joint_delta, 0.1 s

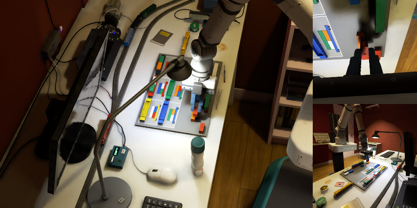R joints -4 40 119 42 28 43, 503 103 65, -4 31 -95, -98 -21 -3, 14. Torso joints 417. Base. Camera 68 1209 1421, 31 -59 -75, -90 -43 -4

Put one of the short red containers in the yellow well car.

R488514430480518537497
